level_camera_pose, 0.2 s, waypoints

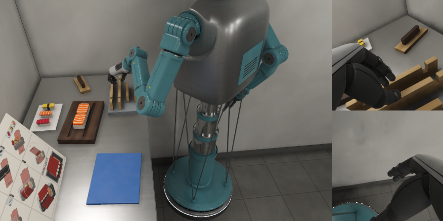R 388 1062 1324, -49 86 -13, 46 38 80, 96, tips 15 -12 123, 21 106 124, 4 106 125. L -234 773 1181, -4 94 34, 99 0 12, 18, tips 15 -31 124, 21 -63 125, 4 -64 125. Base. Camera 1794, 1 64 77, 100 -1 0
R597766581451586487546538580096t500500500i500500500m500500500 L441693545496594534599500512018t500500500i500500500m500500500 B500500500

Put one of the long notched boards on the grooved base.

R597765581451586487546538580096 L441698545496594534599500512019t500501500i500499500
